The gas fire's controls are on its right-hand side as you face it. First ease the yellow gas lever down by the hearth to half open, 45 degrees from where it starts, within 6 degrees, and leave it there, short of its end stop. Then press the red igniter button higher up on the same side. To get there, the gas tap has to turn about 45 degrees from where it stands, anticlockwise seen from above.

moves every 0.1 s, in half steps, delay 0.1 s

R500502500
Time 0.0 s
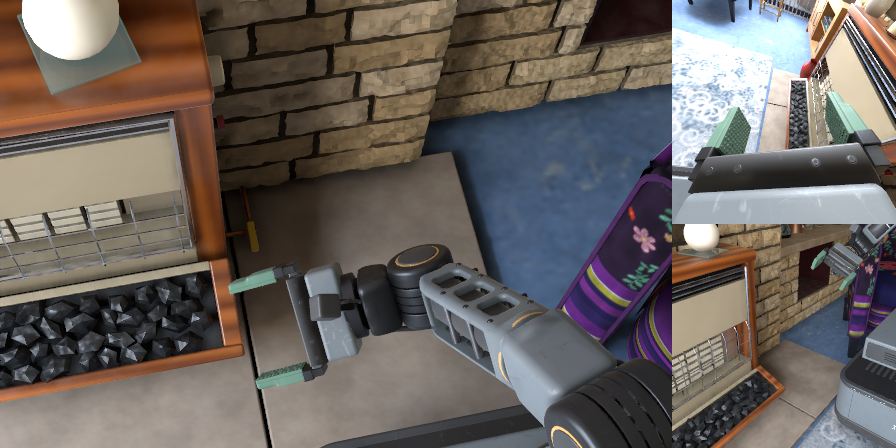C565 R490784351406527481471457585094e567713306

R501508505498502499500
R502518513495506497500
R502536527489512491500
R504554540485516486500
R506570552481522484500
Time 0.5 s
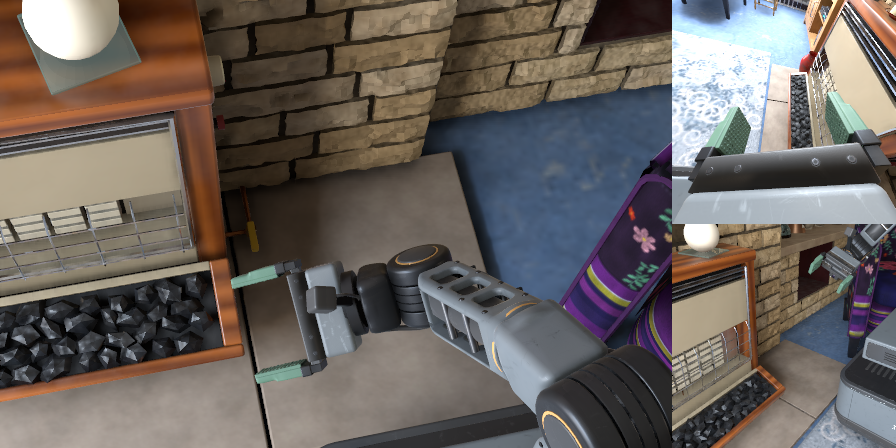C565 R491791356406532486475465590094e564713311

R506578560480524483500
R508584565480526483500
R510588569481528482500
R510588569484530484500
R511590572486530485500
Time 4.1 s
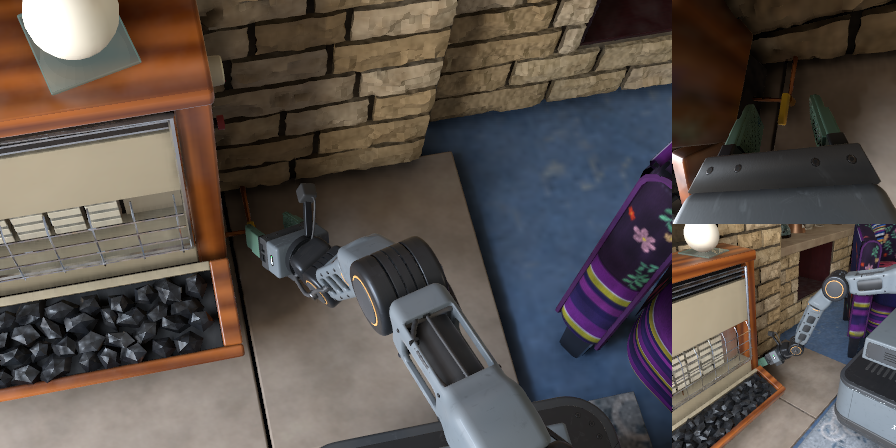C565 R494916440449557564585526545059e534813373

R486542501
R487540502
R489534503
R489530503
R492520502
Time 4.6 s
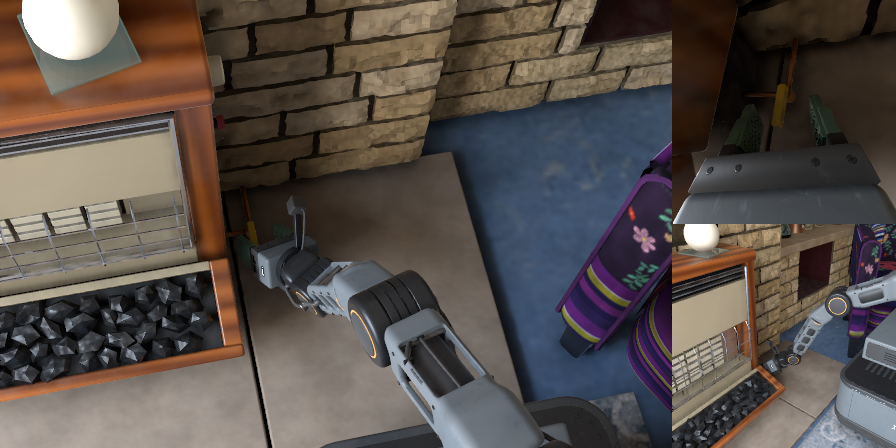C565 R490926440449557564585526545059e535827368

R495512501
hold
hold
hold
R499502502500498500460
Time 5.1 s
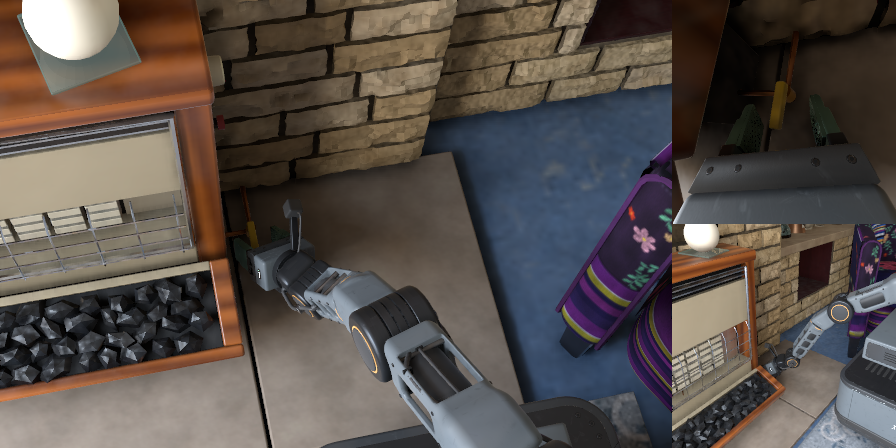C565 R489928440449557564585526545059e535829366

R499502502500498500460
R502502501500500500460
hold
R499502502500500500460
R499502502500500500460
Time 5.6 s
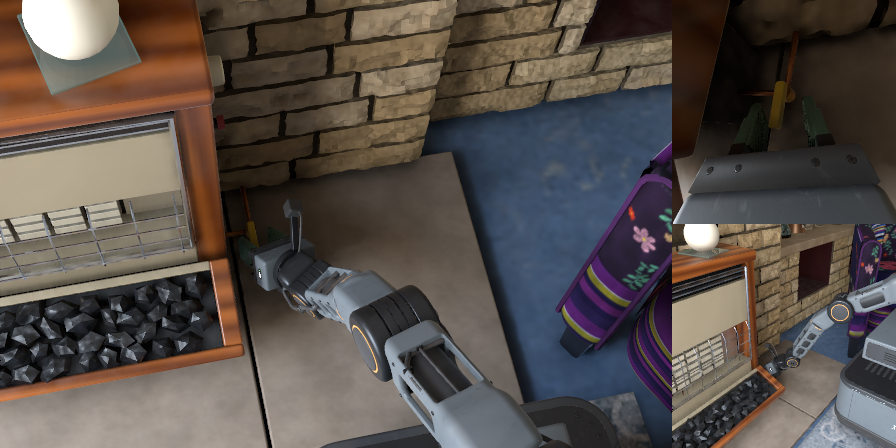C565 R489928440449557564585525546035e536829366

R499502502499500502465
hold
hold
hold
R498504499501498498500
R500504500502496497500
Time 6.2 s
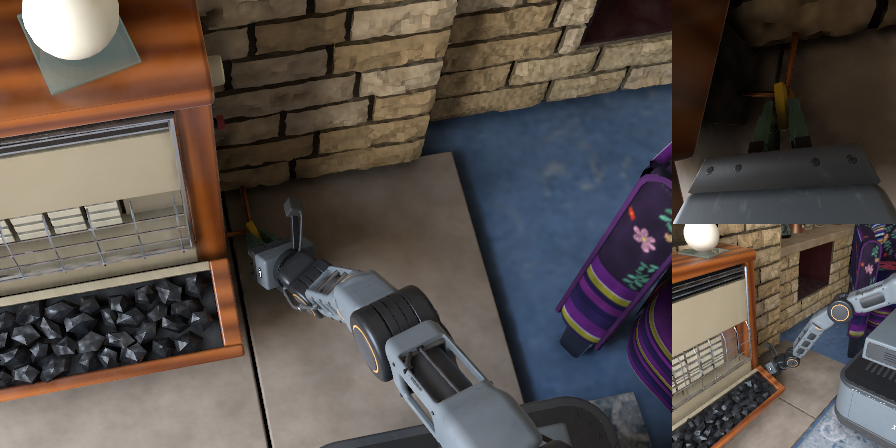C565 R489928440449557564585526546015e536829367

R502504501503490495500
R503504502503482490500
R505504503505478487500
R505504503506476485500
R505504503508474486500
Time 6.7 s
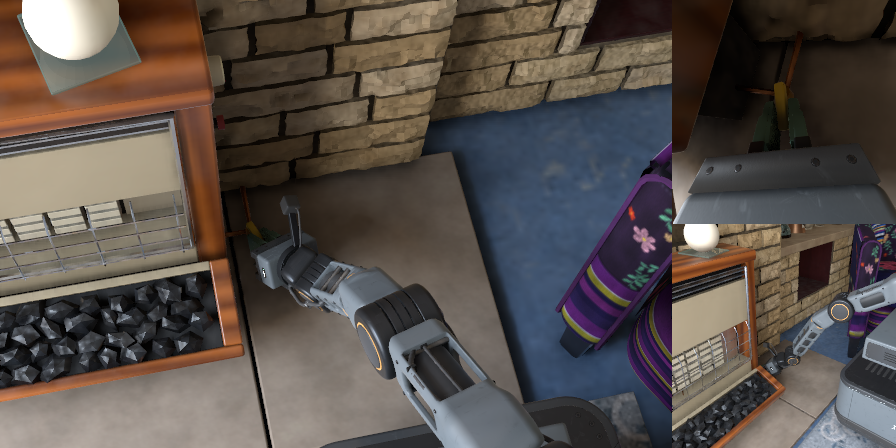C565 R490928441445560559580517557014e538829368

R504504505509474485500
R504504505509476485500
R504504505508476486500
R504504505508476486500
R504504505507476488500
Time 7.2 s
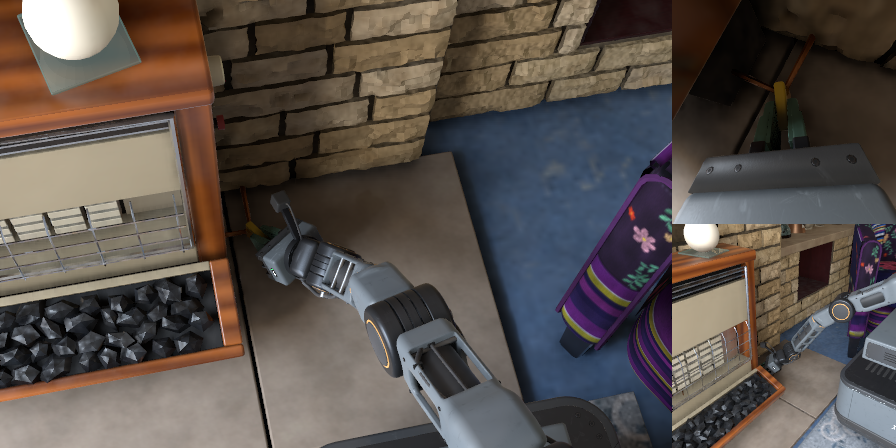C565 R492929442442564551566501575012e541831368

R502502504508480491500
R502502504508486491500
R501502503507490492500
R501502503
hold
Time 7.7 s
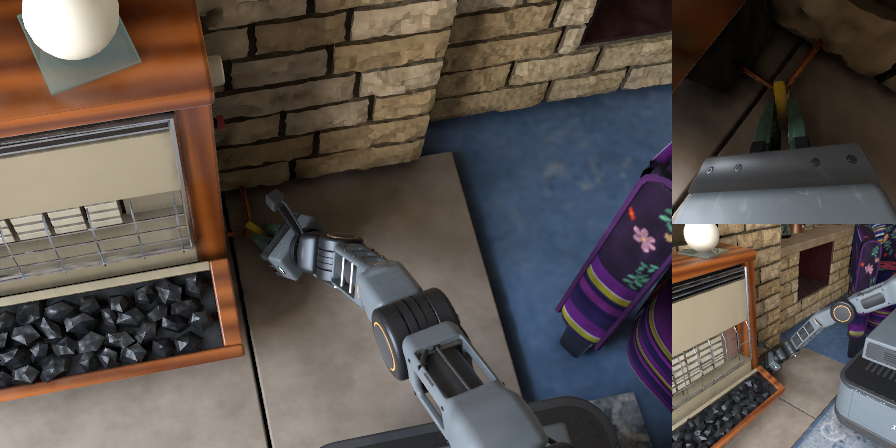C565 R492929443440565545556495582013e543833367

hold
R502502501501500498510
R502502501500500500528
hold
hold
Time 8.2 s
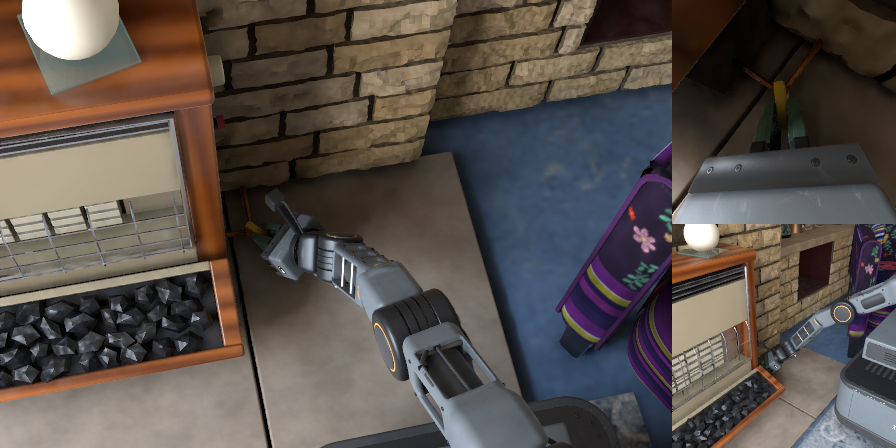C565 R493929442439566545556496582017e543833367

hold
hold
hold
R499500502
R503488499
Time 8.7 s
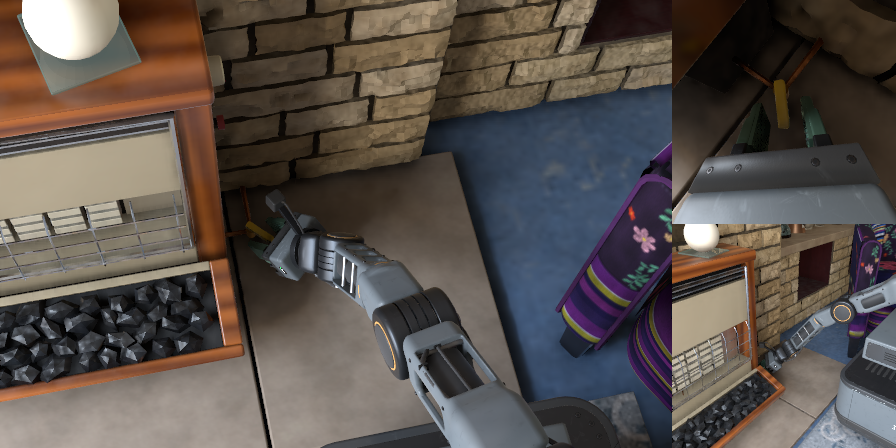C565 R493928442440566545556495583041e542832368

R507472497
R514444492
R517418487
R517400487501496503500
R515396486501492503460
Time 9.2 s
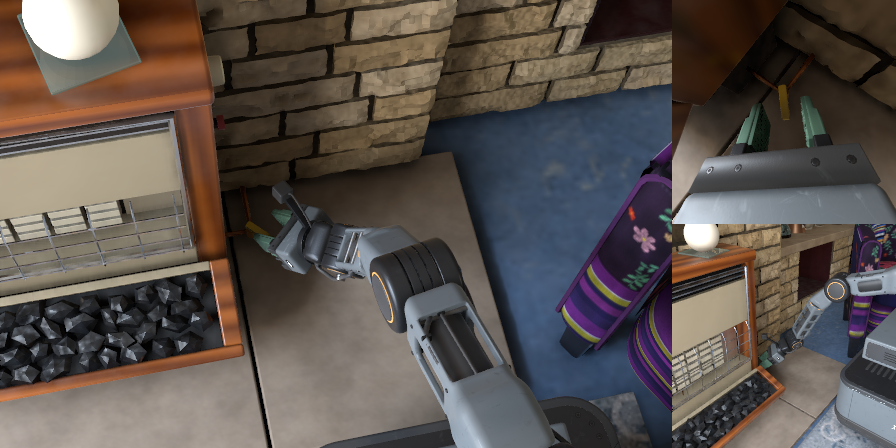C565 R496912440439565545556495583041e540806378

R513392487500488504500
R511392490499486506500
R509390493499484509500
R504390493501482510500
R501392494501480510500
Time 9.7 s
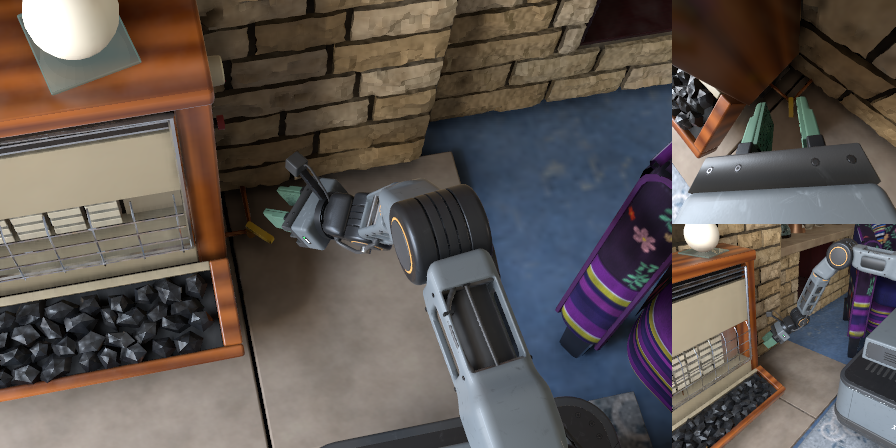C565 R499883437430561538545497589023e545778379

R500392496499478509500
R497388498501476510500
R494390499501476510500
R491390499500476512500
R488392500500476512500
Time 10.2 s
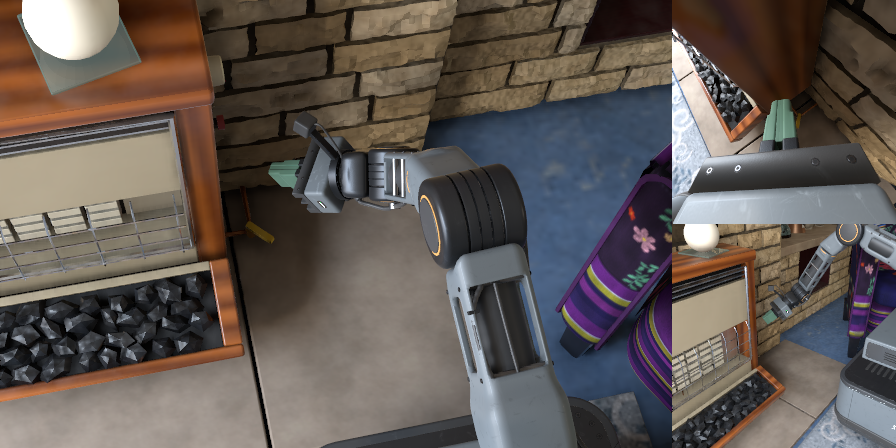C565 R497854437419554523527499596000e550760375

R483390501500476512500
R477392503501478510500
R471400506501482510500
R465406507502484508500
R471434506500490504500
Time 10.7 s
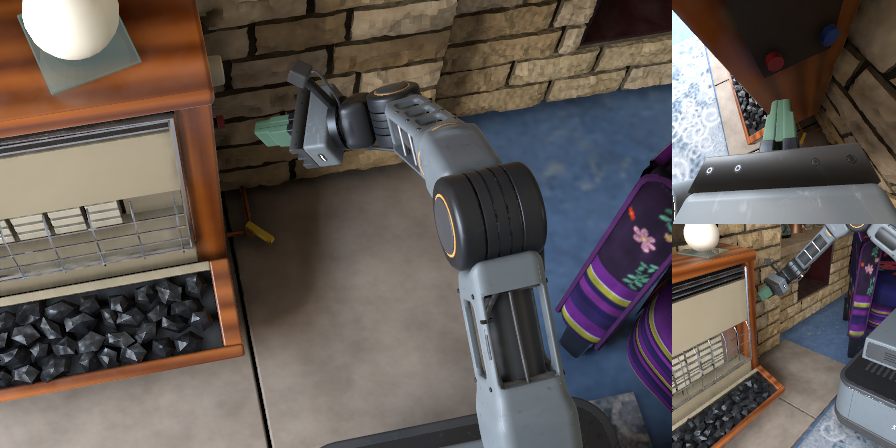C565 R491826438412546508509500600000e551750370

R478460506
R486484503499498502500
hold
hold
hold
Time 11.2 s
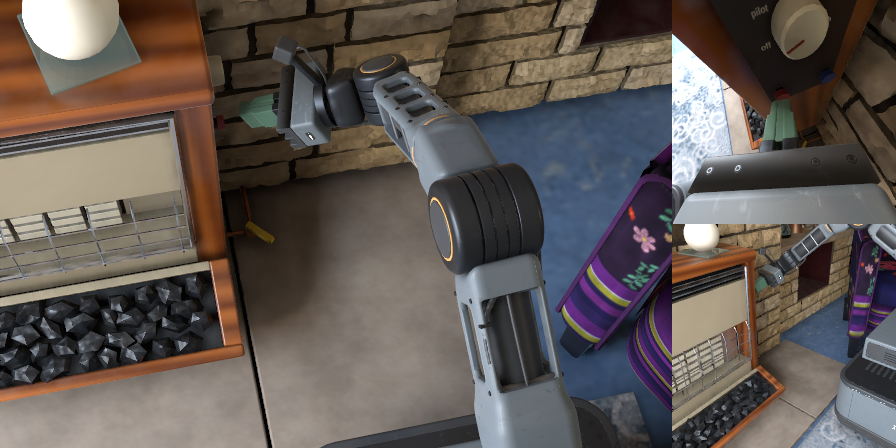C565 R488821439411546506507500600000e550749369

hold
hold
hold
R503504499
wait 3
R501508503
R501518503
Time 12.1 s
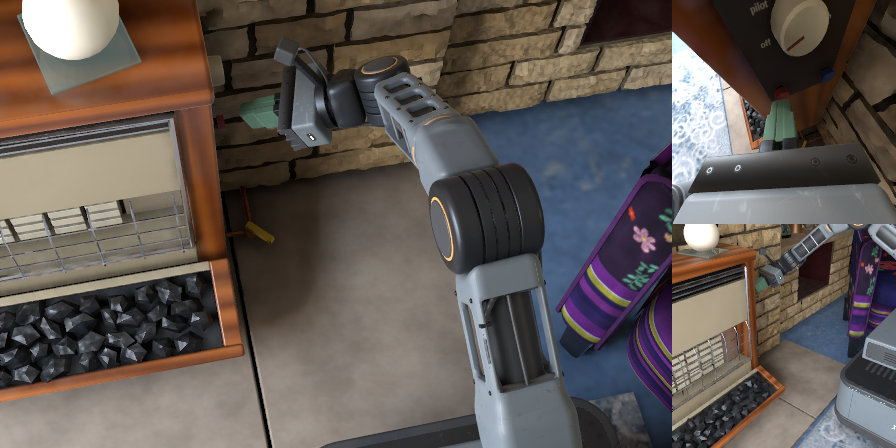C565 R488821439411546506507500600000e550749369

R497532505
R492538505
R485532502
R476520497
R473508495
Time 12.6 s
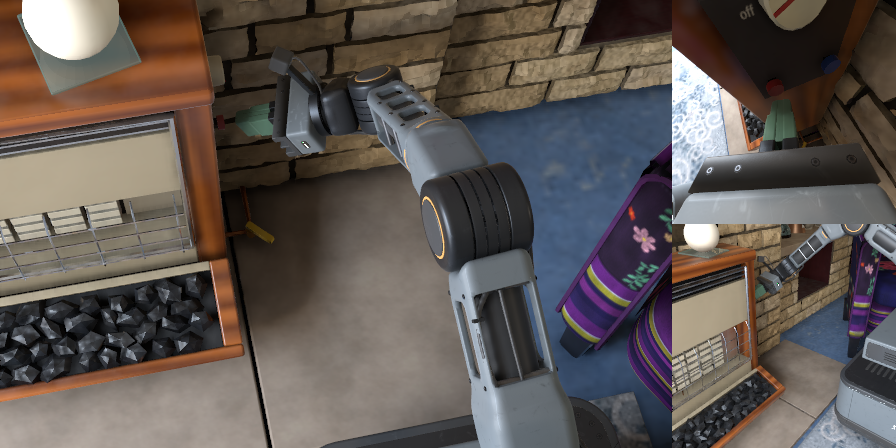C565 R485829440411545506506500600000e548755372

R474502494
R476500493
R474500494
R475500495
R476500493
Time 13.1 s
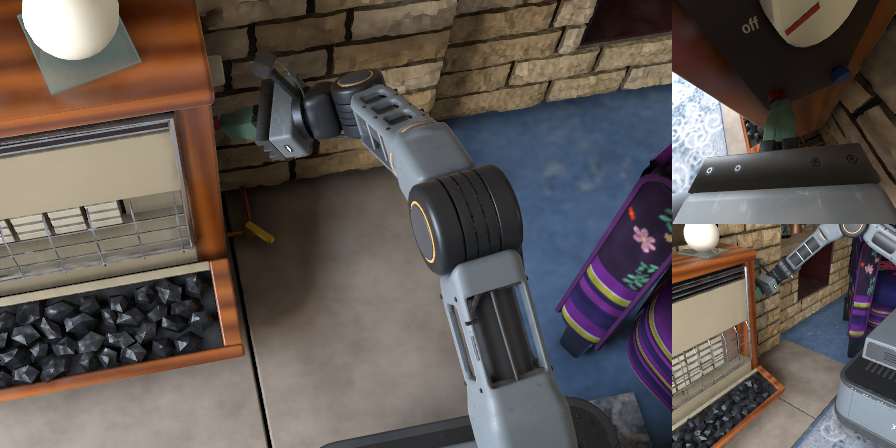C565 R481829439411546506507500600000e545755371

hold
hold
hold
R486500496
R497500498
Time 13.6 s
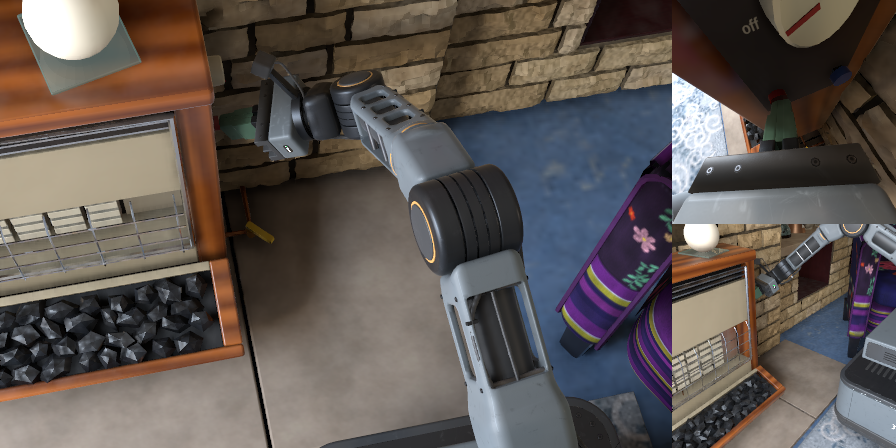C565 R481829439411546506507500600000e545755371

R522500502
R549498504500500500540
R570496504501502498540
R581496504500506496540
R585496502498516492540
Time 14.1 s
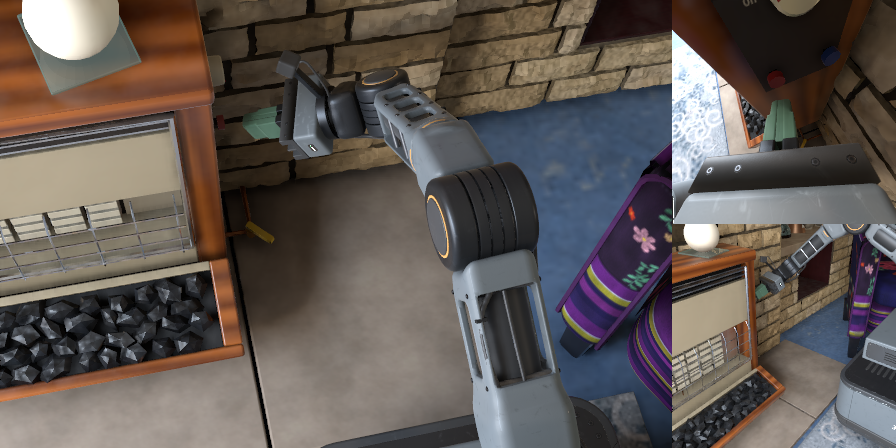C565 R493828439412547508509500600004e552751371

R584496496498524487540
R577494492499524486540
R565494488498520487540
R547494488498512492540
R528496489498506496540
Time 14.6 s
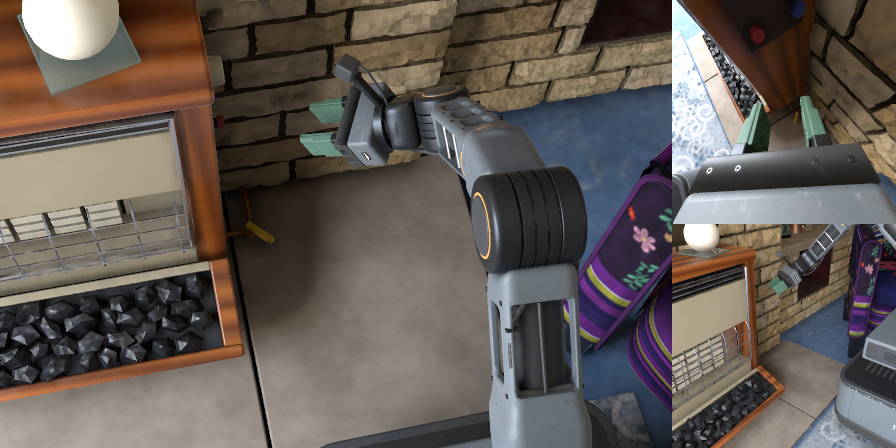C565 R512826437420555522527500596049e559740364

hold
R502502497500500500500
hold
hold
hold
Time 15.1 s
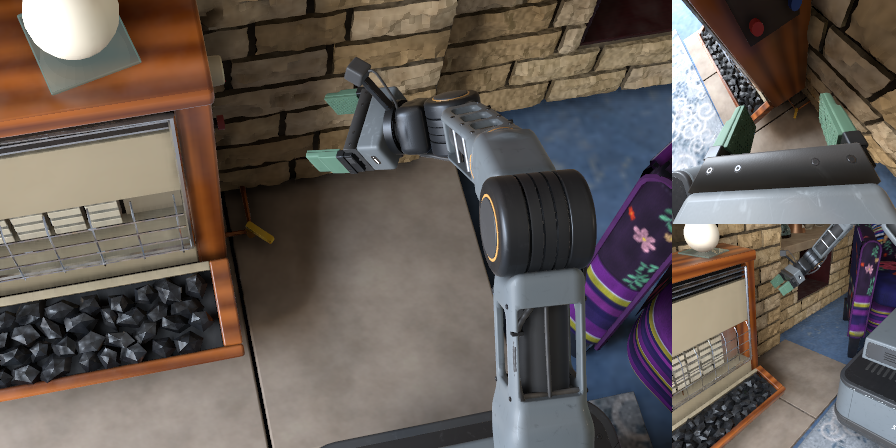C565 R513826436420556523528500596080e560739363

hold
hold
hold
hold
hold
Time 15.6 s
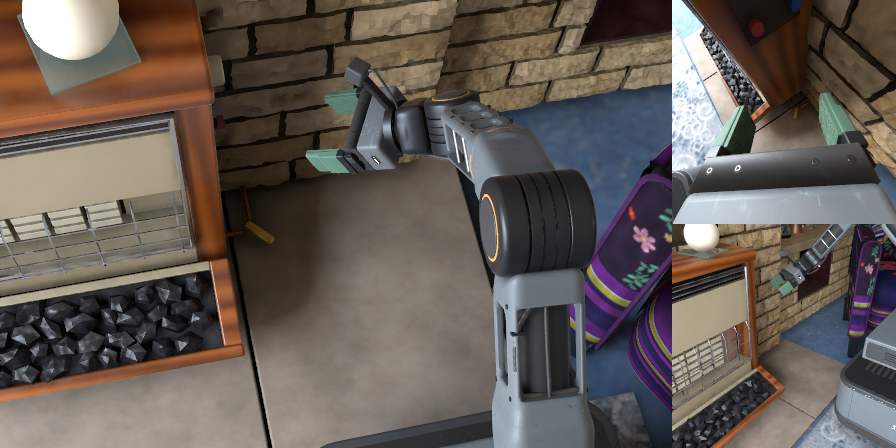C565 R513826436420556523527500596080e560739363

hold
hold
hold
hold
hold
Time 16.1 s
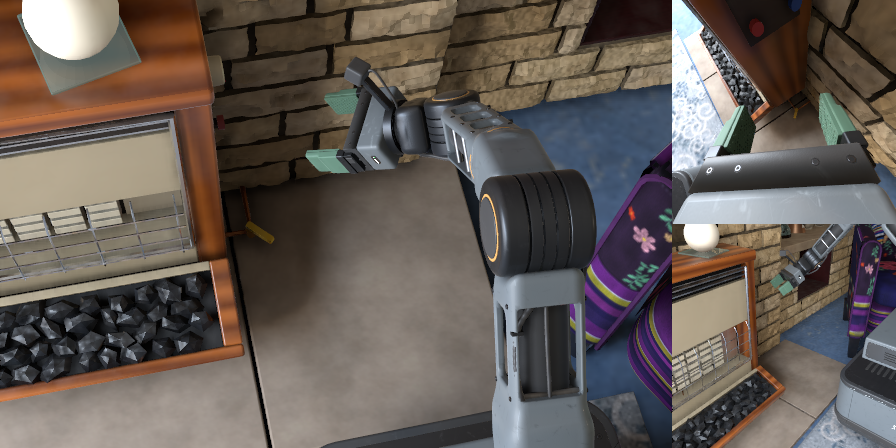C565 R513826436420556523527500596080e560739363

done
